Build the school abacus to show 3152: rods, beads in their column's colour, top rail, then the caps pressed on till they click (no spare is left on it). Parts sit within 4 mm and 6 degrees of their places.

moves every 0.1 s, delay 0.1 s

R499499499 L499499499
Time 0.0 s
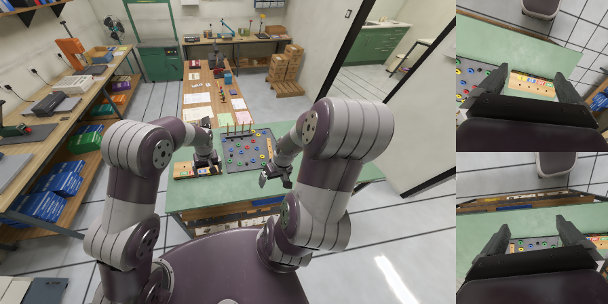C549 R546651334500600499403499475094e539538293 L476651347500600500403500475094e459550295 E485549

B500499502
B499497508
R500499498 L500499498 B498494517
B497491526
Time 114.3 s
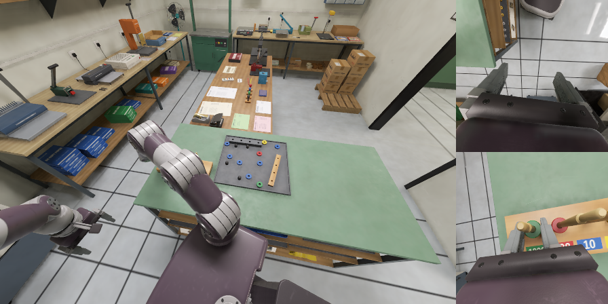C550 R411684392512582555598500480035e438582332 L385650281500600501468501405094e419549239 E435550

R501499499500500500508
hold
hold
R500494495
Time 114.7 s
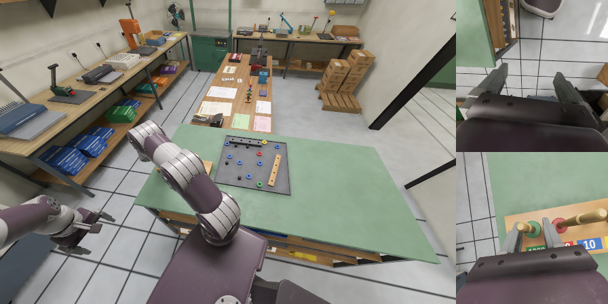C550 R411685392512583555598499480043e438582332 L385650281500600501468501405094e419549239 E435550

R498487490
R499477483
R502468477
R511462476500501500503
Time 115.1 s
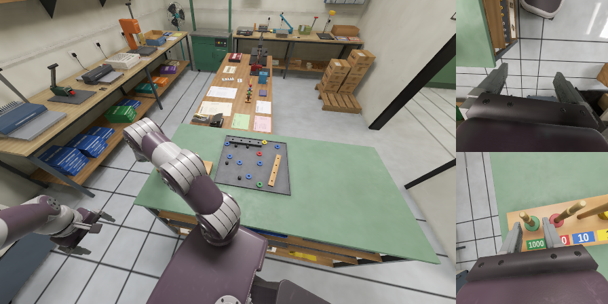C550 R411678387512582555598500480043e438577329 L385650281500600501468501405094e419549238 E435550

R524460479500502500500
R534461482500503500500
R540462485500503499500
R543465488499504499504
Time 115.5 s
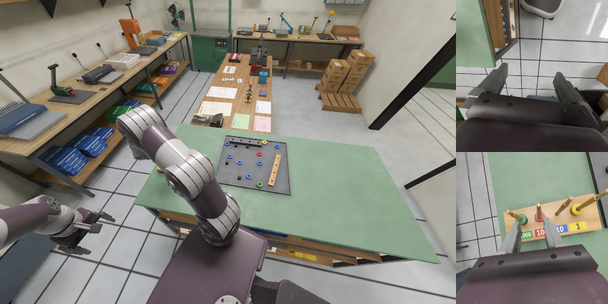C550 R421662380512582556597501478046e446562321 L385650281500600501468501405094e419549239 E435550

R547470491499504499500
R550478496500505499500
R553487502500505499500
R554497508500506499500
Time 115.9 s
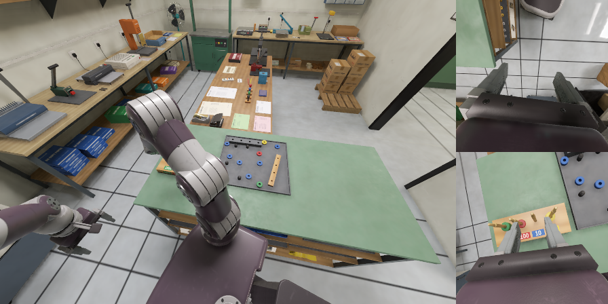C550 R440651377515582555596500472050e460549315 L385650281500600501468501405094e419549239 E435550

R553508513500506499500
R550516517500505499503
R546522520500505499500
R543526521501505500500
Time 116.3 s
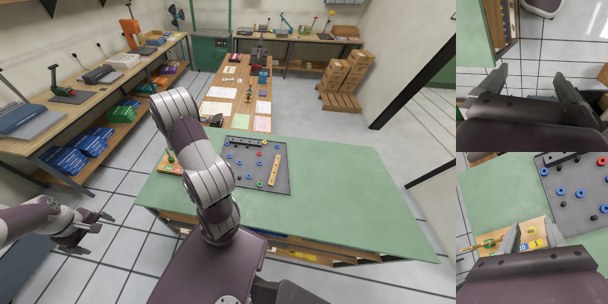C550 R461656384519583553594500466053e469549318 L385650281500600501468501405094e419549239 E435550

R541528522501505500500
R541528522501505499500
R541527522501505499500
R542528522501505500500
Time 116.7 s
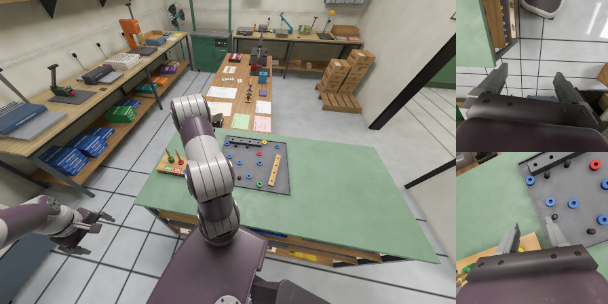C550 R478668393523583551591500459053e475558329 L385650281500600501468501405094e419549239 E435550

R542528522502505500500
R540529521502504499500
R537531520501504499500
R529530516501503500500
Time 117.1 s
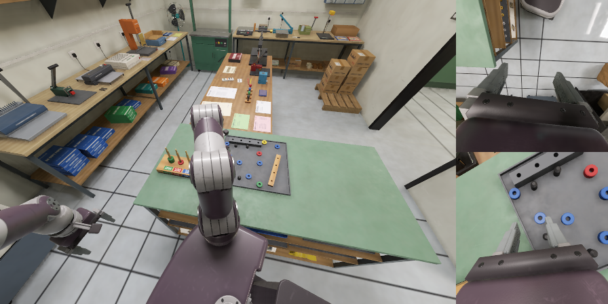C550 R494681402527582550588500453053e482570339 L385650281500600501468501405094e418549239 E435550

R518525509501502500500e509526514
R509516503e504516509
R503507500e501508505
hold
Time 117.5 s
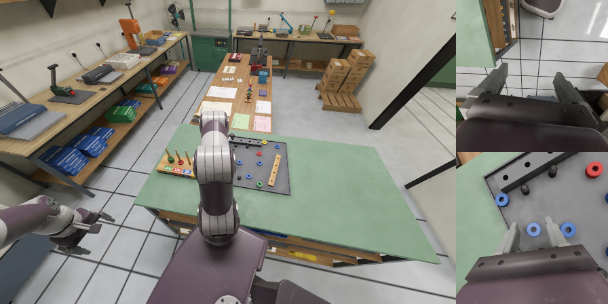C550 R501690406528582550587500451053e487580345 L385650281500600501468501405094e418549238 E435550

hold
hold
R501506499500500500495
R500513499
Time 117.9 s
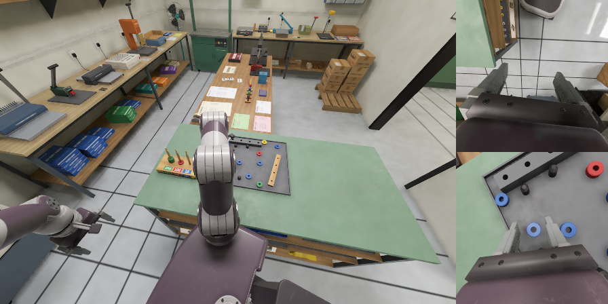C550 R501691406528582550587500451053e487581345 L385650281500600501468501405094e418549239 E435550

R500516499
R500514498
R500509498
hold
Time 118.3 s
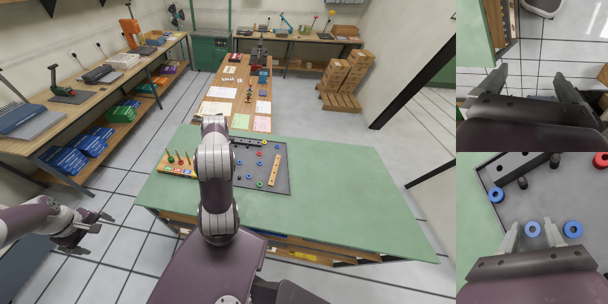C550 R501697406528582550587500451048e487586347 L385650281500600501468501405094e418549238 E435550

R500500498
hold
hold
R500499499500500501460
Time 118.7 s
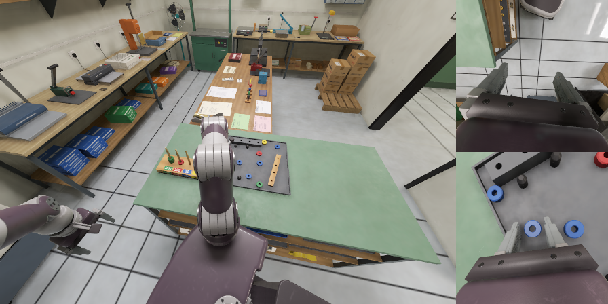C550 R501698406528582550587500451048e486587347 L385650281500600501468501405094e418549239 E435550

R500499499500500501460
R501498499500500500460
R501498499500500500490
R500499499500500500490
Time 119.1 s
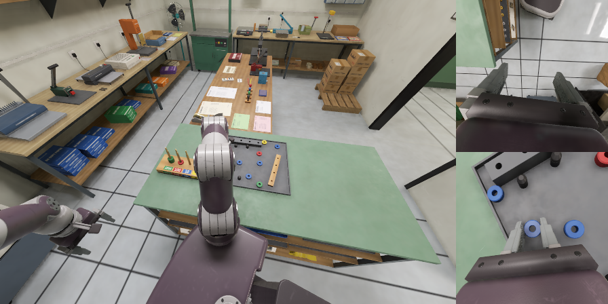C550 R501698406528582550587500451034e487587347 L385650281500600501468501405094e418549239 E435550

R500499499500500500490
hold
hold
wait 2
R501490499
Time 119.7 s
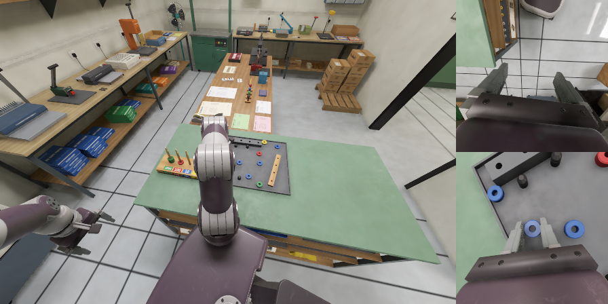C550 R501698406528582550587500451034e487587347 L385650281500600501468501405094e418549239 E435550

R499479498
R493465496500499500500
R485457493500498500500
R476455490500497500500
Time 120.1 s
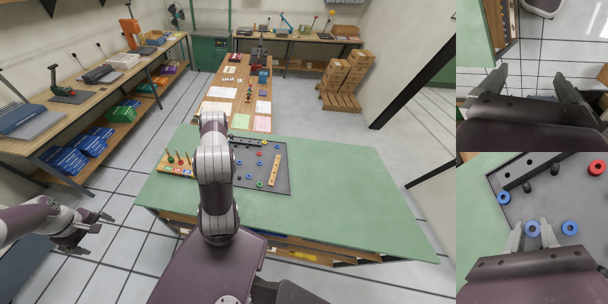C550 R499688405527582550588500452034e486580344 L385650281500600501468501405094e418549238 E435550

R469458488499496500500
R465460488499495500500
R463462487499494500500
R461464486499494500500
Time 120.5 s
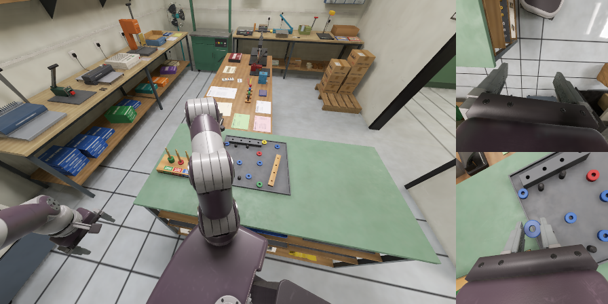C550 R486670401524582552591500458034e480565337 L385650281500600501468501405094e419549239 E435550

R460466485499494500500
R457470484499494501500
R454474484500493501500
R452480483500493500500
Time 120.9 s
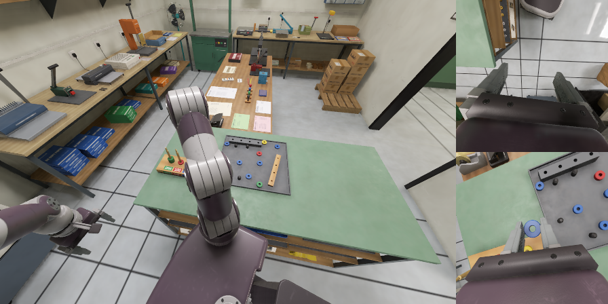C550 R468657395519582553594500466034e474553328 L385650281500600501468501405094e419549239 E435550

R450486482499493500500
R450493482499492500500
R453499484500492501500
R466506488500495501500
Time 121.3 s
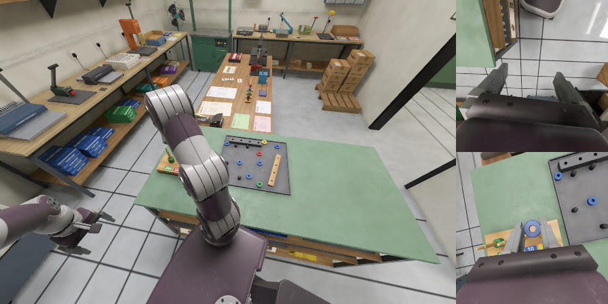C550 R448652389514582555597499476034e466550322 L385650281500600501468501405094e419549239 E435550

R480511492500497501500
R492508496
hold
hold
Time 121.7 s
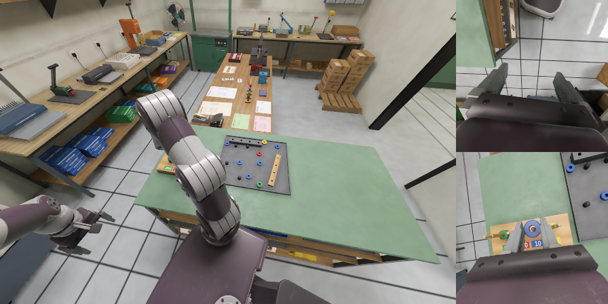C550 R440656386512582555598500480034e461552322 L385650281500600501468501405094e419549239 E435550

hold
hold
hold
R499503499
R499507499
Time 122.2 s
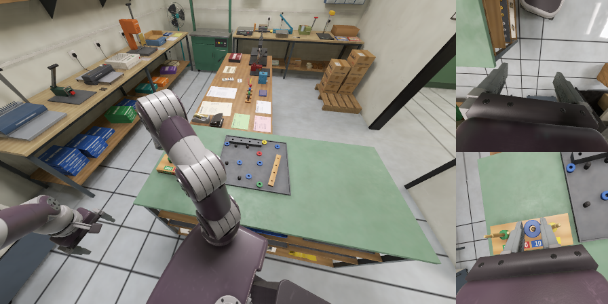C550 R440656386512582555598500480034e461552322 L385650281500600501468501405094e419549239 E435550

R500511499
R500514498
R500520499
R500526499
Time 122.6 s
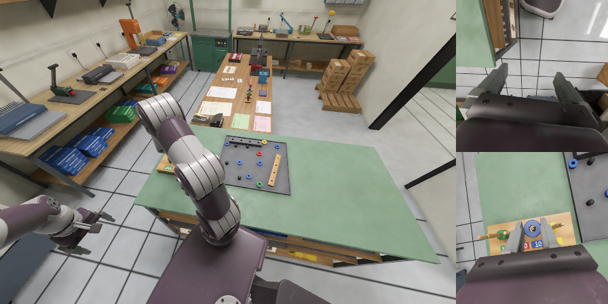C550 R440662386512582555598500479034e459555324 L385650281500600501468501405094e419549239 E435550

R501533499
R501537498
R501540498
R500539498
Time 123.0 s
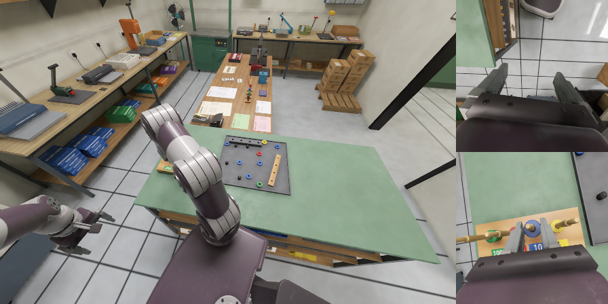C550 R440677386512583555598499479034e455565328 L385650281500600501468501405094e419549239 E435550

R500532498
R501523498
R501511498
hold
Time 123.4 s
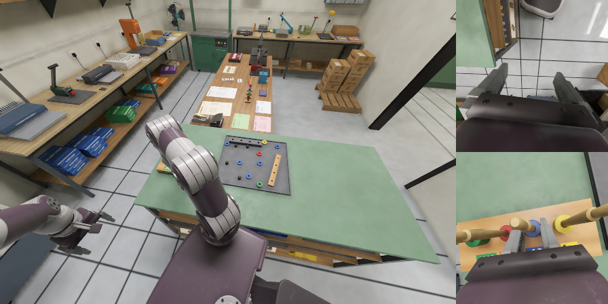C550 R441689386512583555598499479034e452577332 L385650281500600501468501405094e419549239 E435550

hold
hold
R500499499500500500510
R500499499500500500509
hold
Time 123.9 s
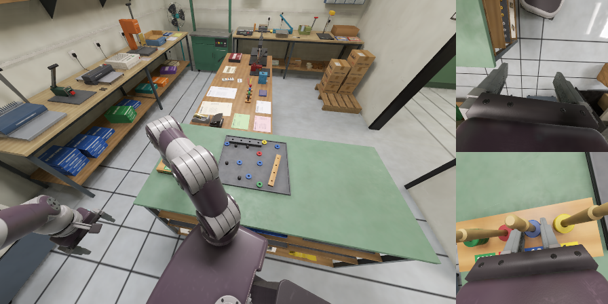C550 R440690386512583555598500480042e452578332 L385650281500600501468501405094e419549239 E435550

hold
R501497497
R500491492
R499483486
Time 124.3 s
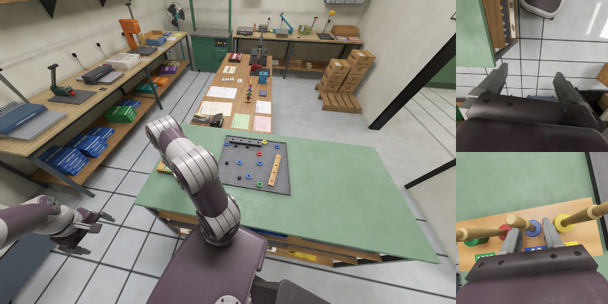C550 R440689385512583555598500479043e452577332 L385650281500600501468501405094e419549239 E435550

R501476476
R506474468500500500506
R520481462500502500500
R534492463500503500500
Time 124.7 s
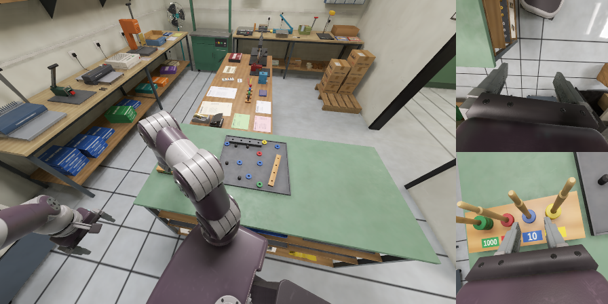C550 R442680375511582556598500480049e454569325 L385650281500600501468501405094e419549239 E435550

R546500475499505499500e520492492
R554504490499508499503e523497504
R557505505499510500500e526501513
R557505514499510500500e529503516 Le500500499
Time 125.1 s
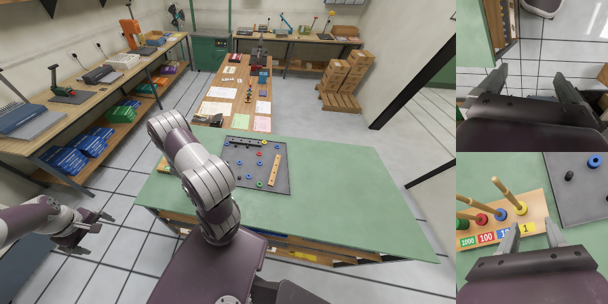C550 R461679368516583554596500471052e462564321 L385650281500600501468501405094e419549239 E435550

R556504520500510499500
R555504522500510499500
R554503524501511499500
R553503524501511499500
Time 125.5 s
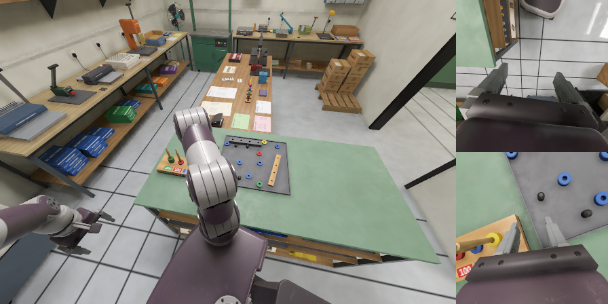C550 R483682376523583550591500458052e475566327 L385650281500600501468501405094e419549239 E435550

R553503525501510499500
R553504525501510498500
R552507524501510498500
R547510522502509499500
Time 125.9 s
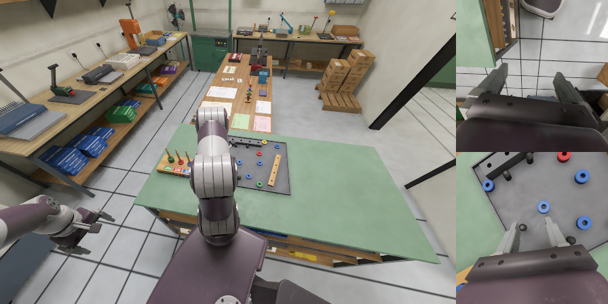C550 R504684387531583547584500445052e487570335 L385650281500600501468501405094e418549239 E435550

R534513515502507499500
R520515508501504499500
R509510502
hold
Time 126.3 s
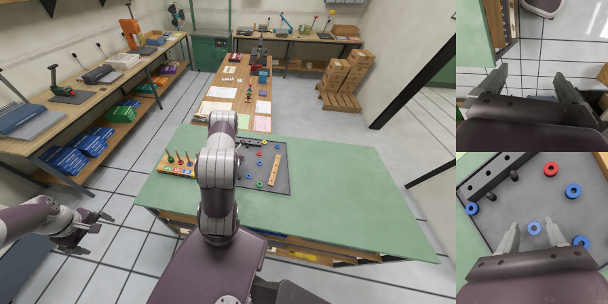C550 R516690393535582545579500439052e494577341 L385650281500600501468501405094e418549238 E435550

hold
hold
R501507500500500500496
R501514500
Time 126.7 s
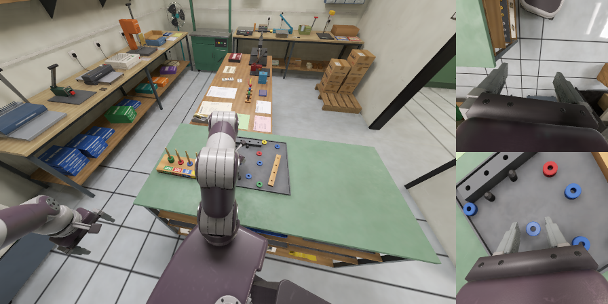C550 R517691393535582546579500439050e494578341 L385650281500600501468501405094e418549239 E435550

R500516500
R500513499
R500508498
R500503498
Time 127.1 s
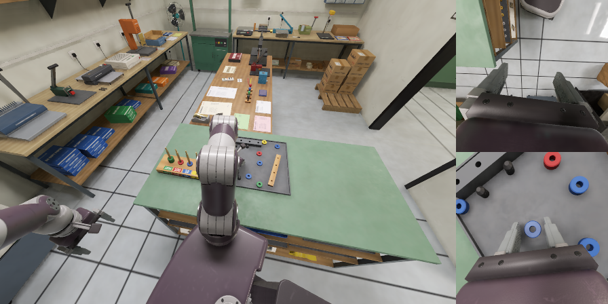C550 R517697393535582545579500439048e495583343 L385650281500600501468501405094e418549238 E435550

R500500499
hold
hold
R501499499500500500460
R501499499500500500460
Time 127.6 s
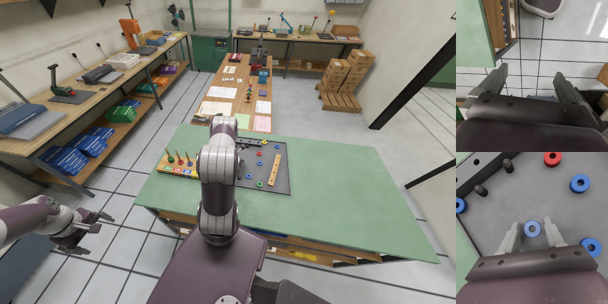C550 R517698393535582545579500439048e495585344 L385650281500600501468501405094e418549239 E435550

R500499499500500500466
R500498499
hold
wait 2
R500490499
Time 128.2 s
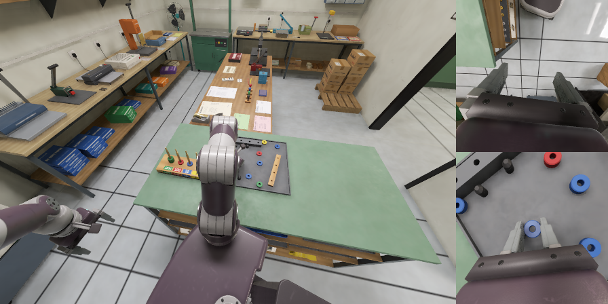C550 R517698393535582545579500439035e495584344 L385650281500600501468501405094e418549239 E435550

R499479498
R492467497500499501500
R483459496499497501500
R472457496499495500500
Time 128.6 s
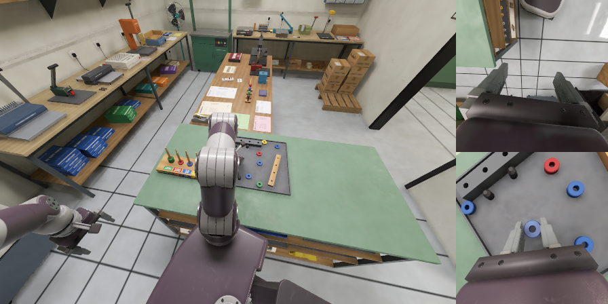C550 R515690393535582546580500439035e494578341 L385650281500600501468501405094e418549238 E435550

R464461496499494500500
R460464496499494500500
R459465495499493501500
R458467495499493501500
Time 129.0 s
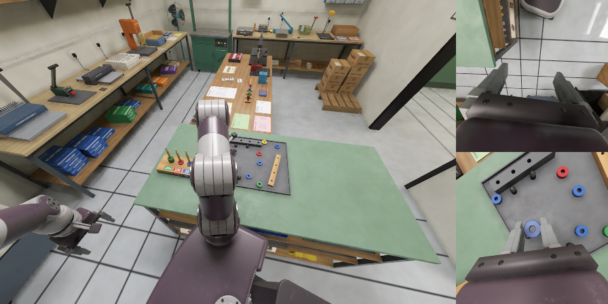C550 R501673392531582548584500446035e486563334 L385650281500600501468501405094e419549239 E435550

R456469495499492501500
R454472494499492500500
R452474494499492500500
R451478494500492501500
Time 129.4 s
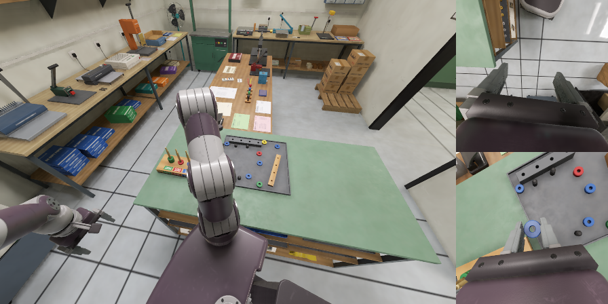C550 R483660390525583550590500456035e478552327 L385650281500600501468501405094e419549239 E435550

R449482494500491501500
R447487494500490500500
R446492494500490500500
R447496494500491501500
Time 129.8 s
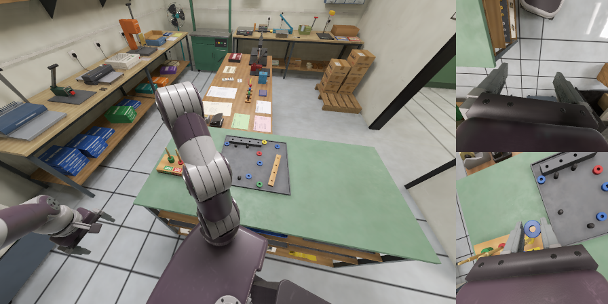C550 R462653388519583553594499467035e470548322 L385650281500600501468501405094e419549239 E435550

R451500494500491501500
R465506495501493501500
R480511497
R491508498
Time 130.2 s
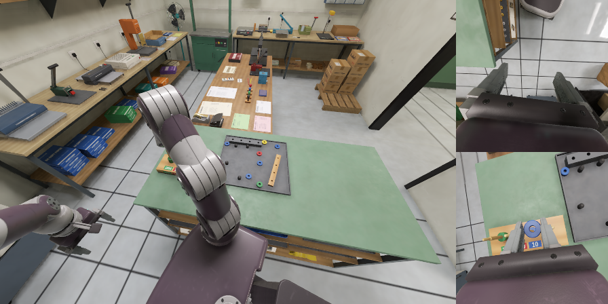C550 R443653387513582555598499478035e462550321 L385650281500600501468501405094e419549239 E435550

R497503498500499500500
hold
R501499499
R501499499
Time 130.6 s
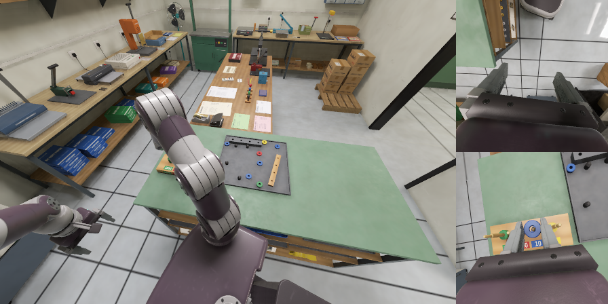C550 R440656386512582556598500480035e460552322 L385650281500600501468501405094e419549239 E435550

R501502499
R500507499
R500511499
R500514499
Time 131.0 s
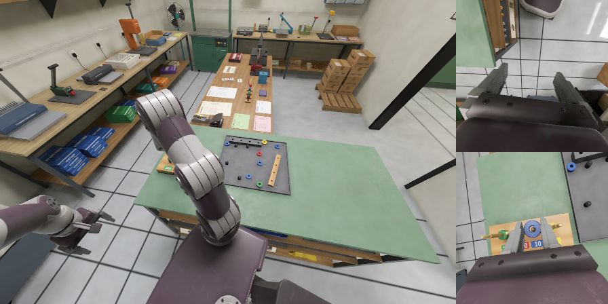C550 R440658387512582555598500480035e460553323 L385650281500600501468501405094e419549239 E435550

R500518499
R500523499
R501530498
R501534498
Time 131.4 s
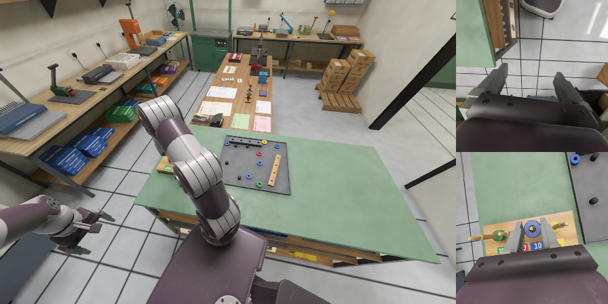C550 R440667387512582555598499480035e457558326 L385650281500600501468501405094e419549239 E435550

R501536498
R500536498
R500529498
R500520498
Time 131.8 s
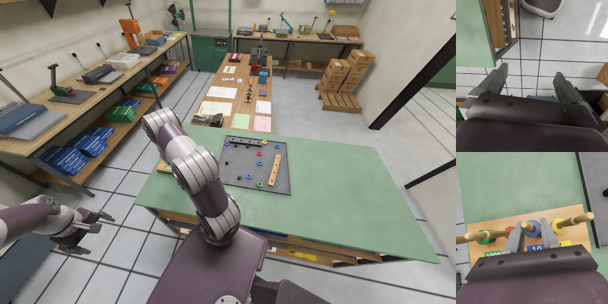C550 R441683386512582555598499479035e453570331 L385650281500600501468501405094e419549239 E435550

R501510498
hold
hold
hold
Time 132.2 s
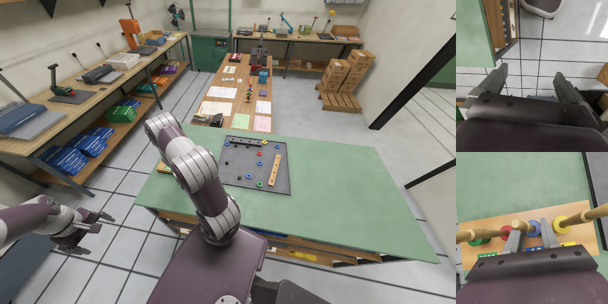C550 R441687386512582556598500480035e452575333 L385650281500600501468501405094e419549239 E435550

hold
R500499499500500500510
R500499499500500500508
hold
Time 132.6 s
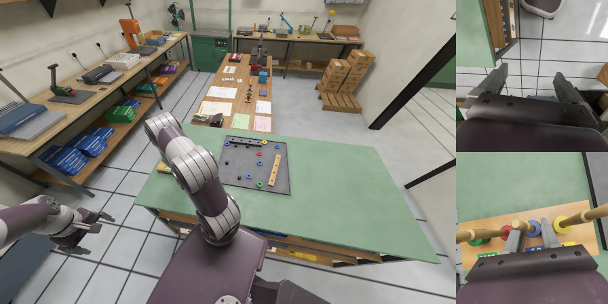C550 R441687386512582555598500480044e452575333 L385650281500600501468501405094e419549239 E435550

hold
R501497498
R500491493
R499484486
R500476478
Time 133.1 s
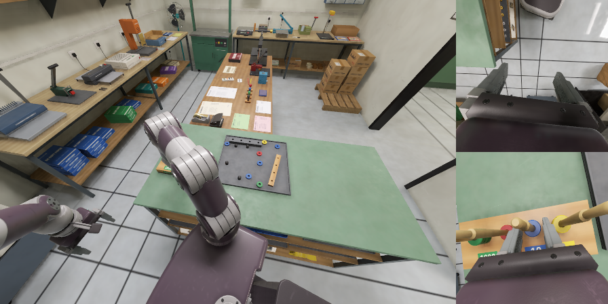C550 R441686385512582555598499480043e452574332 L385650281500600501468501405094e419549238 E435550

R504474470500501500505
R516481463499503500500
R528491460499505500503e511483481
R540498465498507501500e514489488
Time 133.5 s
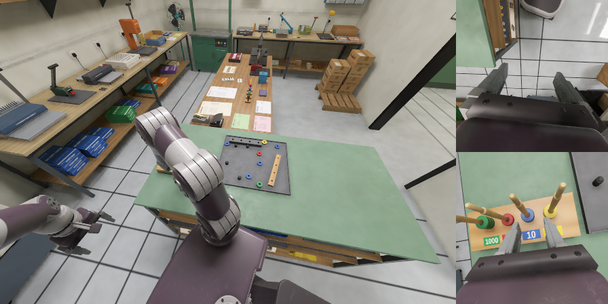C550 R443677374512583555598500478048e454564323 L385650281500600501468501405094e419549239 E435550

R548502473498509501500
R554505483498512500500
R556506490498515500500
R558506496498516500500
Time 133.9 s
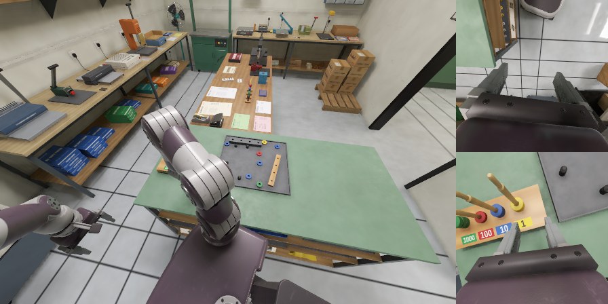C550 R461677363518584551594501467051e462561320 L385650281500600501468501405094e419549239 E435550

R558505500499516500500
R558505503500517499500
R558505504500518499500
R558505505500518498500
